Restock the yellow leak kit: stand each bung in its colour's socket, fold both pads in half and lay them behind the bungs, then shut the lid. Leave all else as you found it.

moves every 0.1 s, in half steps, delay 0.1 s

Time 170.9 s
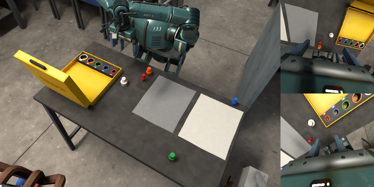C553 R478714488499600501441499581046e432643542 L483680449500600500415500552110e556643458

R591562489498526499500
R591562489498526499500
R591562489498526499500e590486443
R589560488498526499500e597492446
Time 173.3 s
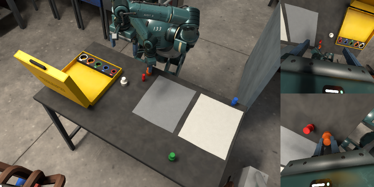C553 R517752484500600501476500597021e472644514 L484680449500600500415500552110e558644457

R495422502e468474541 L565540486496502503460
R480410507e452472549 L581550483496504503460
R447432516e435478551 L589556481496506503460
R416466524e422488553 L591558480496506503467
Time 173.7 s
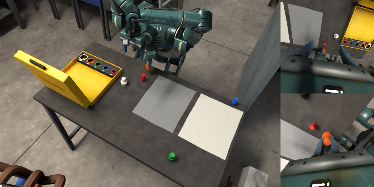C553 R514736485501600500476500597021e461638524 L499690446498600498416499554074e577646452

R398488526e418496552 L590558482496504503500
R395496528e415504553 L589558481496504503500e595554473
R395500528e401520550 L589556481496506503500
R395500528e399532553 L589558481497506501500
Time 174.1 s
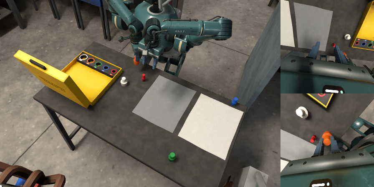C553 R492733491501600500476500597021e441640536 L518702442495600494418499557046e599657448

R393500527e396546559 L589556484497504501500
R393500527501498503500e396560563 L590556482497504501500e591586498
R393502527e405568571 L593554481496504503500e589602502
R393502527e416574576 L595550482496504503500
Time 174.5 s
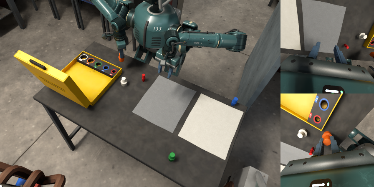C553 R469733496501600500476500597021e419652550 L538715438492599492420499561046e619675448

R395500528e426580578 L598542484496506503500
R393502527e435588578 L600538485497506501500
R394502525 L602534486497504501500
R394502525500500500500e468580574 L604528487497504501500
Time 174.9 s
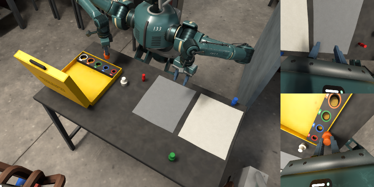C553 R447733502501600500476500597021e405670567 L559724434489599490423498564046e635700457

R396506526e476580567 L606522486496504500500e540606564
R404514524 L608520487496504500500e532584573
R438528513 L610520488497504501500e531562584
R475538504 L610520488497506501500e527546586
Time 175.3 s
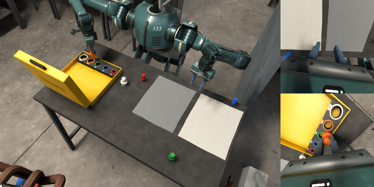C553 R426735507501600500476501597021e402684579 L582729432487598487425499566046e643720473

R494528499 L608520487497506501500e522530583
R498510499e497510498 L608520487496504503500e519512584
L608520487496504503500e517494583
L608520487496504503500e514480577
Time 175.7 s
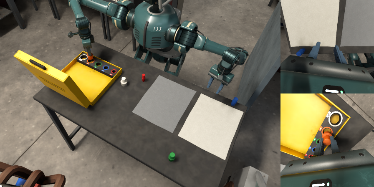C553 R424740508500600500476500597021e401686579 L605734429484598485427499569046e647724491

L606518486496504503500e513468567
L601518488495506502500e510460556
L581514491e506464538
L557510493497502501500e503470523
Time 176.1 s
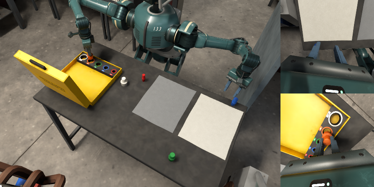C553 R424740508500600500476500597021e401686579 L627738427482597483430499572046e649716504

L530506496e501482510
hold
hold
hold
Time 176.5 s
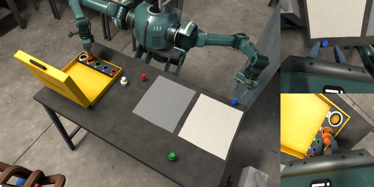C553 R424740507500600500476500597021e401686579 L633739426481597482431500572046e649714505

R498518499 L500512496
R494536499 L502526492
R494546499e494526499 L504540493
R498548499 L505548496
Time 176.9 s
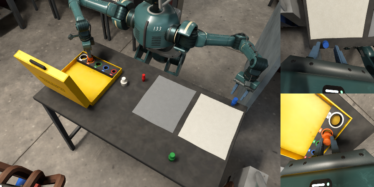C553 R423747507501600500476500597021e400689579 L633744425481597482431500572046e649715506

R500544500 L502542497498500499500
R500536500 L500530500498500499460
R498522499 L500518500500500500460
R498522499500500500517 L498508499500500500460
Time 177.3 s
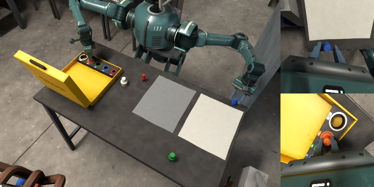C553 R424752507500600500476500597021e400691579 L634751425481597482431500572031e649716508

R498514499
R498500499 L498498499
hold
R500494500
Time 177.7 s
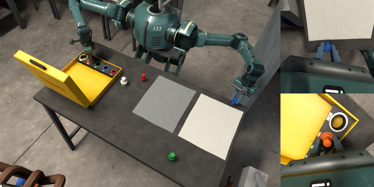C553 R423753507500600500476500597038e400692579 L633752425481596481431500572022e649716508

R500498500 L500500500
hold
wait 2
R500478500 L500474500
R497454498500500500508 L497446501e502494485
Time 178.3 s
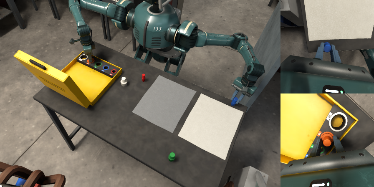C553 R424752507500600500476500597038e400691579 L633751425481597482431500572022e649715507

R476438493 L488422500e503488479
R451436486 L473412503500502500500e505458480
R428450478 L439434507501506498500e505442491
R415468475 L405468511500508500500e502460488
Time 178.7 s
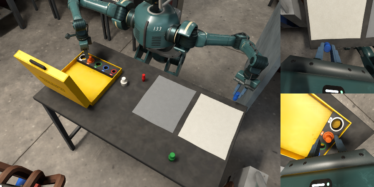C553 R416739505500600499476501597046e400688578 L629734425482597482431501573022e650708504

R428482478 L390492512502510501500e502484480
R451490486 L387500512502510501500e500498468
R474494492500500500500 L387500512499510502500e498498458
L387500512499510502500e497498448
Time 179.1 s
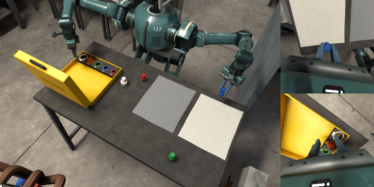C553 R403735501500600500476500597046e400687576 L605732428481597483437501577022e650706497

L387500512501510503500
L387500512502510501500
L388500515500510500500
L388500515499510502500
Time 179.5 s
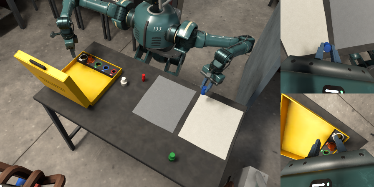C553 R402735501500600500476500597046e400687576 L581732431480597485443500582022e647704481

L388500515499510502500
L389500518500510500500
L391500523500510500500
L391500531501510503500
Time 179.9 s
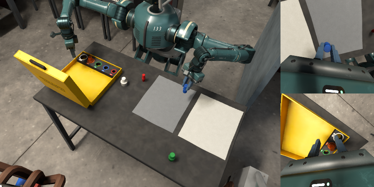C553 R402735501500600500476500597046e400687576 L557732435479597486449501586022e635703457

Re500500500 L393500539501510503500e413494403
L397500545500510500500e404488409
L399500549500510500500e392484419
L400500552500510500500e384482428
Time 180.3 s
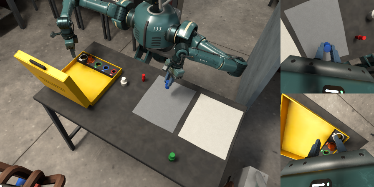C553 R402735501500600500476500597046e400687576 L534733444478597488456500590022e614701437

L401500554499510502500
L401500557499510502500
L401500557502510501500
L402498555502510501500
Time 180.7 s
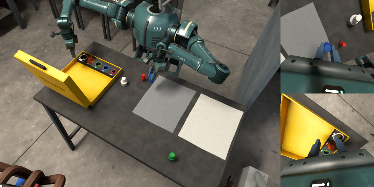C553 R402735501500600500476500597046e400687576 L512733455477597490462501593022e586698426

L402500555500510500500
L402500555499510502500
L401500557501510503500e383482517
L402500555501510503500
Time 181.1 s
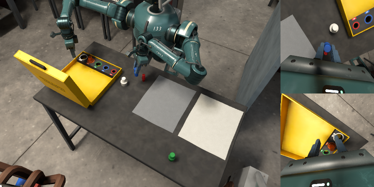C553 R402735501500600500476500597046e400687576 L491733468476597492469500595022e558694426

L402500555499512502500
L401498554500512500500
L401498554502510501500
L402500555501510503500
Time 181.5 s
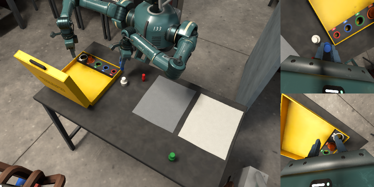C553 R402735501500600500476500597046e400687576 L470732480476597494476500597022e535692435

L403506554501510503500
L411512548499510502500
L443528532e458508534
L477540512e484512512
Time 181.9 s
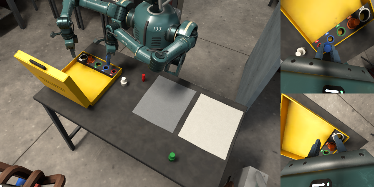C553 R402735501500600500476500597046e400687576 L450735491475597495483500599022e520693446

L496528500
hold
hold
L501500498
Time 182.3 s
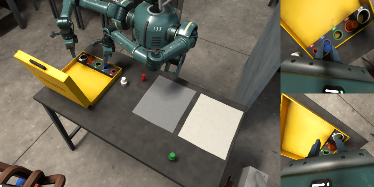C553 R402735501500600500476500597046e400687576 L449739492475597496483500599022e520694446

hold
hold
L497516501
L494534503
L495544502
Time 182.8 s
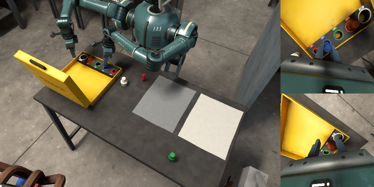C553 R402735501500600500476500597046e400687576 L448743492475597496483500599022e519696446

L499546502
L502544501
L500538500
R498502499 L500536500
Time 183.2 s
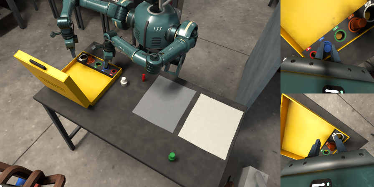C553 R403735501500600500476500597046e400687576 L448750492473596495483500599022e519700445

L500526500502500497516
L500514500
L498504499
hold
